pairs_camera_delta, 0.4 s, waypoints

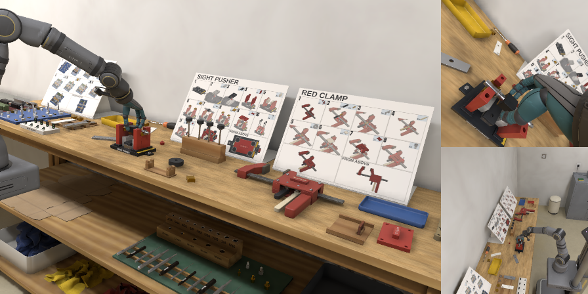R -311 -72 1345, -6 96 28, 57 -20 80, 38, tips 13 14 105, 20 65 106, 6 64 105. Base. Camera 422, 7 -96 -28

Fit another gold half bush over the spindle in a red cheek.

position x=+11 y=-26 z=-19 rotation rx=-0.4 ry=+5.0 rz=+1.5 grip=+3 thumb thumb_x=+0 thumb_y=-1 thumb_z=+0 middle middle_x=+0 middle_y=+2 middle_z=+0 | base forward=+0 left=+0 turn_left=+0.0
